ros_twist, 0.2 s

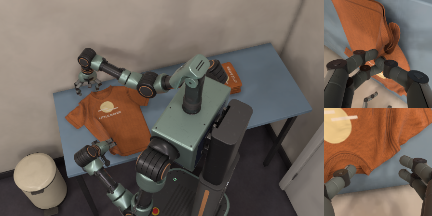R 660 -70 87, 7 15 -99, 66 73 16, 66, tips 0 -43 145, 12 41 146, -12 40 147. L 385 125 87, 6 -68 -73, 56 62 -54, 0, tips 0 4 143, 12 -8 145, -12 1 143. Base. Camera -224 696 1616, 28 -48 -84, -86 -51 1

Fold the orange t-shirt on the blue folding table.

right_twist: {linear: {x: 0.002, y: 0.009, z: -0.037}, angular: {x: -0.10, y: 0.00, z: 0.02}}
right_gripper: {position: 0.056}
right_thumb: {thumb_x: 0.000, thumb_y: 0.012, thumb_z: 0.000}
right_index: {index_x: 0.000, index_y: -0.013, index_z: 0.000}
right_middle: {middle_x: 0.000, middle_y: -0.013, middle_z: 0.000}
left_twist: {linear: {x: 0.000, y: 0.000, z: 0.000}, angular: {x: 0.00, y: 0.00, z: 0.00}}
left_gripper: {position: 0.000}
left_thumb: {thumb_x: 0.000, thumb_y: 0.000, thumb_z: 0.000}
left_index: {index_x: 0.000, index_y: 0.000, index_z: 0.000}
left_middle: {middle_x: 0.000, middle_y: 0.000, middle_z: 0.000}
cmd_vel: {linear: {x: 0.000, y: 0.000}, angular: {z: 0.00}}
